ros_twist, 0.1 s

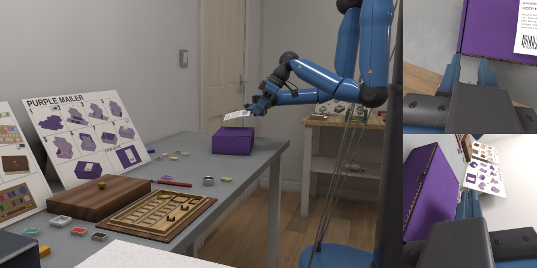R 482 -35 162, 36 92 -15, 10 13 99, 0. L 441 108 178, 51 1 -86, 0 -100 0, 30. Base. Camera 337 1559 361, 22 -96 -19, -98 -22 0

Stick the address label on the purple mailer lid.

right_twist: {linear: {x: 0.022, y: -0.009, z: -0.144}, angular: {x: 0.02, y: 0.04, z: 0.04}}
right_gripper: {position: 0.000}
left_twist: {linear: {x: 0.157, y: -0.114, z: -0.054}, angular: {x: 0.00, y: 0.38, z: -0.01}}
left_gripper: {position: 0.030}
cmd_vel: {linear: {x: 0.000, y: 0.000}, angular: {z: 0.00}}
